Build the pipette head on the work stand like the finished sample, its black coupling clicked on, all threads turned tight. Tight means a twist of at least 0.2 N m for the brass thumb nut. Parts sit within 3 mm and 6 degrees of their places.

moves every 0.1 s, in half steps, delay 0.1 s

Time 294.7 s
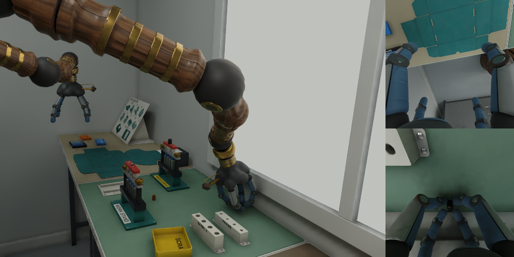C512 R550621510534592518525473593028t500477679i524500679m500524679r476500679e512506405 L348567631500600500588500452195t500610679i610500679m500390679r390500679e364508528

R497486499t500499500
R497474499502500499500e505488507
R497468499e506482504
R497470499
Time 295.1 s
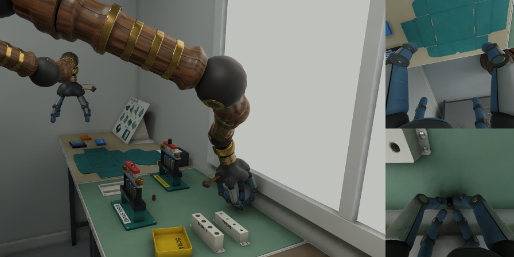C512 R550617510535592519525472593029t500476679i524500679m500524679r476500679e514503404 L348567631500600500588500452195t500610679i610500679m500390679r390500679e364507528

R497478499
hold
hold
hold
R497510499
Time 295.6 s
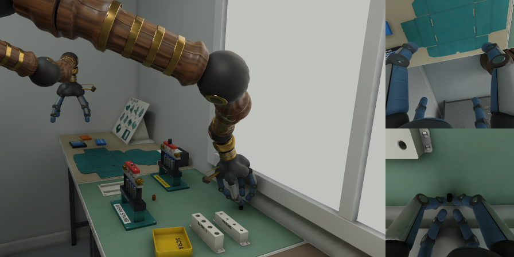C512 R550615510535592518525472593029t500476679i524500679m500524679r476500679e514502404 L348567631500600500588500452195t500610679i610500679m500390679r390500679e364507528

R497522499
R497528497
R497524499
R497514499
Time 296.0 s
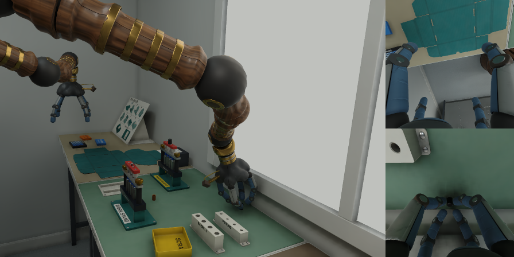C512 R550619510534592518525472593029t500476679i524500679m500524679r476500679e513505404 L348567631500600500588500452195t500610679i610500679m500390679r390500679e364507528

hold
hold
R497486499t500499501
R497474499499498498500
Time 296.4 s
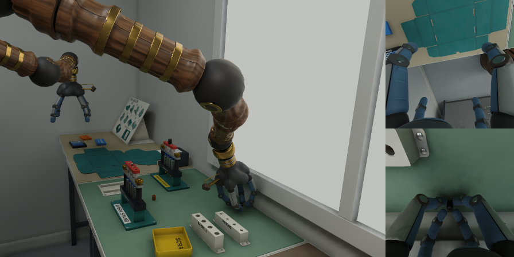C512 R550621510534592518525472593028t500477678i524500679m500524679r476500679e512506405 L348567631500600500588500452195t500610679i610500679m500390679r390500679e364507528

R497468499e507480508
R496470500
R497480499
R497492499
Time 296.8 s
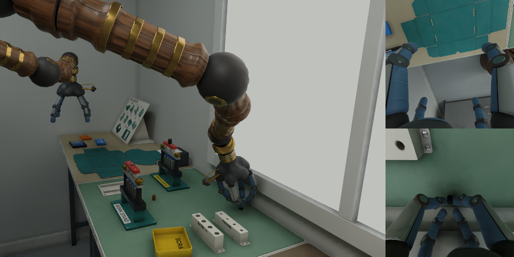C512 R550615510535592519524472593029t500476679i524500679m500524679r476500679e514502404 L348567631500600500588500452195t500610679i610500679m500390679r390500679e364508528

R499496498
hold
hold
R496510500
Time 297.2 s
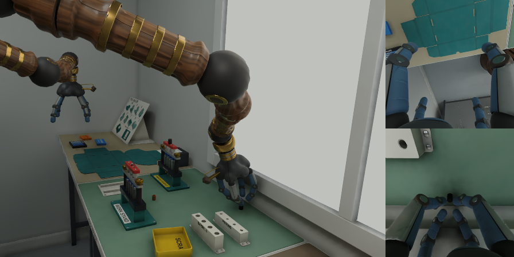C512 R550615510535592518524472593029t500476679i524500679m500524679r476500679e514502404 L348567631500600500588500452195t500610679i610500679m500390679r390500679e364508528

R496522500
R495526498
R497522499500500500500
R497514499
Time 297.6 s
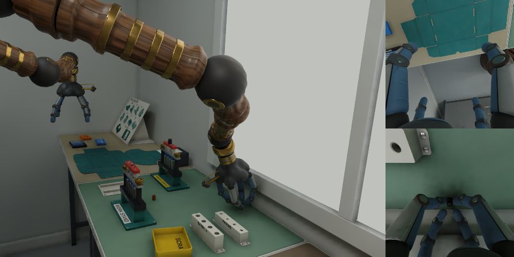C512 R550619510535592518524472593029t500476679i524500679m500524679r476500679e513505405 L348567631500600500588500452195t500610679i610500679m500390679r390500679e364508528

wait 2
R497500499
hold
Rt500498501
R497498499
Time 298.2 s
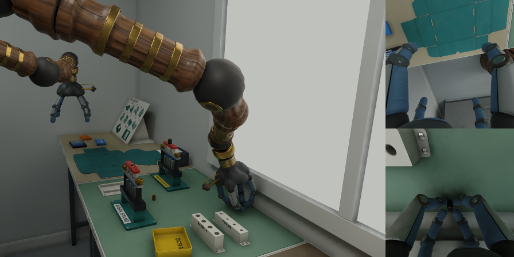C512 R550621510535592518524472593028t500477678i524500679m500524679r476500679e512506405 L348567631500600500588500452195t500610679i610500679m500390679r390500679e364508528

R497488499t500497501
R497476499
R498468501t500499500e506484509
R497470499t500501500e506482509
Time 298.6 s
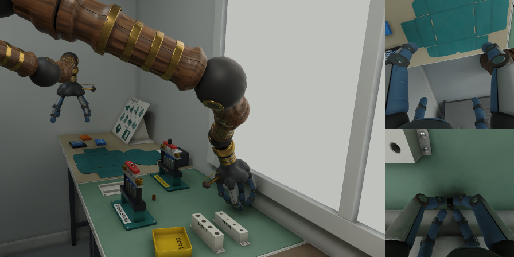C512 R550618510535592518524472593030t500474679i524500679m500524679r476500679e513505404 L348567631500600500588500452195t500610679i610500679m500390679r390500679e364508528

R497478499500502500500
hold
R497496499
hold
hold
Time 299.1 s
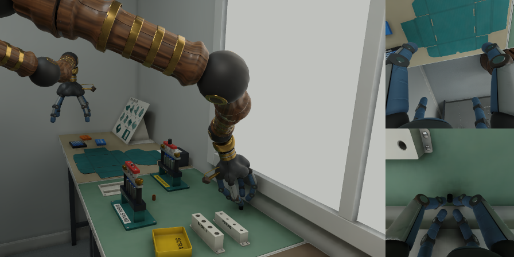C512 R550615510535592518525472593029t500476679i524500679m500524679r476500679e514502404 L348567631500600500588500452195t500610679i610500679m500390679r390500679e364508528

R497510499
R497522499
R496526500
R497522499
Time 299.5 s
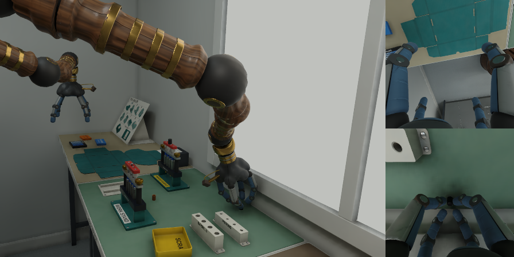C512 R550618510535592518525472593029t500476679i524500679m500524679r476500679e513504405 L348567631500600500588500452195t500610679i610500679m500390679r390500679e364508528

R497512499500498500500
R496504500
Rt500499500
hold
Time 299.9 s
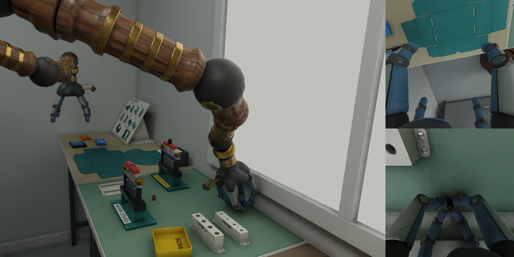C512 R550621510534592518524473593028t500477679i524500679m500524679r476500679e512506405 L348567631500600500588500452195t500610679i610500679m500390679r390500679e364508528

hold
Rt500504501i495500500m500495500r505500500
hold
Rt500504501i495500500m500495500r506500500
R497498499t500505500i494500500m500495500r506500500
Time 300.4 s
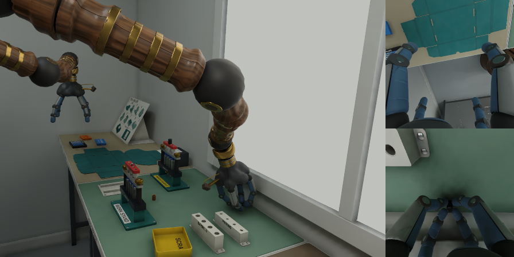C512 R550621510534592518524473593020t500481679i520500679m500521679r480500679e512506405 L348567631500600500588500452195t500610679i610500679m500390679r390500679e364508528

Rt500505500i495500500m500495500r506500500
Rt500503500i494500500m500497500r506500500
Rt500503498i495500497m500494497r506500497
Rt500508495i487500492m500486492r514500491
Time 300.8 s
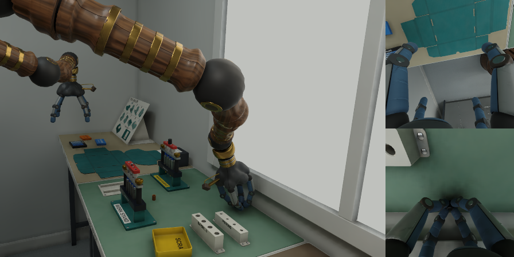C512 R550621510534592518524473593015t500484680i517500680m500519680r483500681e512506405 L348567631500600500588500452195t500610679i610500679m500390679r390500679e364508528

Rt500513492i480500487m500479487r521500486
Rt500514491i479500486m500479487r521500486
R497484497t500513492i480500487m499481488r520500488
R495460498
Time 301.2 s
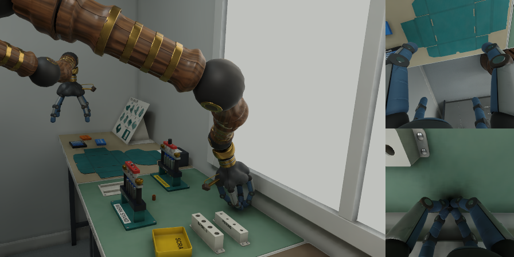C512 R550621510534592518524473593012t500485678i516499679m501516678r485500678e512506405 L348567631500600500588500452195t500610679i610500679m500390679r390500679e364508528

R484434498m498482489e515464494
R465414495499500503500i480502488r519499489e520450490
R444408490e518452486
R426416489497500503500e514460486
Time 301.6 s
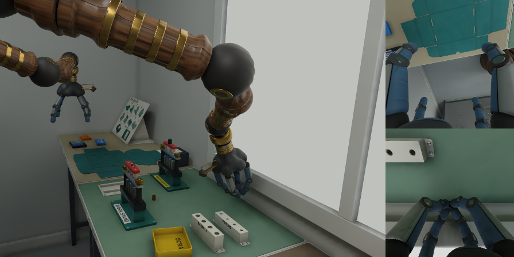C512 R545606509534592518524473593012t500485678i516499679m501516678r485500678e516498401 L348567631500600500588500452195t500610679i610500679m500390679r390500679e364508528

R416428489498500505500e510468494
R407440488496500506500e506476500
R402448486496502506500e504480505
R400454487496502506500e503484507
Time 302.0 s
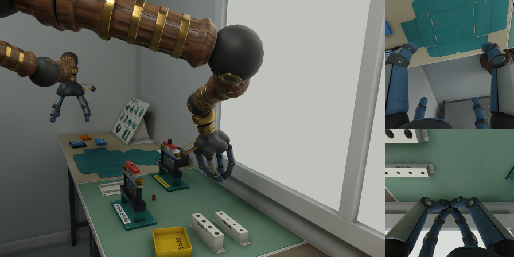C512 R526592506531594517525475593012t500485678i516499679m501516678r485500678e519490397 L348567631500600500588500452195t500610679i610500679m500390679r390500679e364508528

R397458486496500506500m497482489e502488514
R393462485496500506500e499494520
R393466485496500506500e497500525
R393470485496500506500e497500529
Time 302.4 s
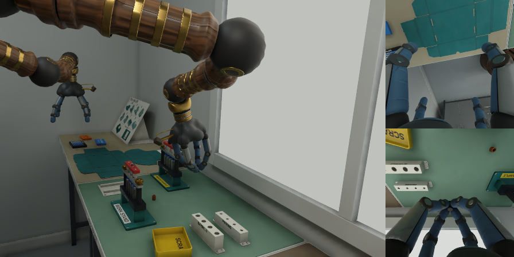C512 R501582502527595514527478594012t500485678i516499679m501516678r485500678e519487398 L348567631500600500588500452195t500610679i610500679m500390679r390500679e364508528

R393472485496500506500e496504532
R391472486496500506500i479502487m497482490r519498488e494508537
R391472486496500506500e492506544
R390474484496500506500e491508547
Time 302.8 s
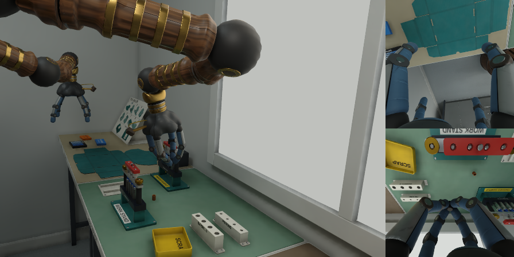C512 R481577499524596513527481594012t500485678i516500679m501516678r485500678e519488402 L348567631500600500588500452195t500610679i610500679m500390679r390500679e364508528

R392476484496500506500e488512550
R393478485496500506500e484516556
R409486488496500506500e484518550
R435500490e486518536
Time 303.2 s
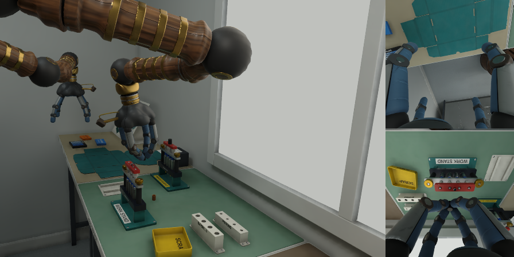C512 R456572495519598510528485595012t500485678i516500679m501516678r485500678e515491415 L348567631500600500588500452195t500610679i610500679m500390679r390500679e364508528

R463506494499500503500e489516522
R483504496e496508510
R495500498
hold
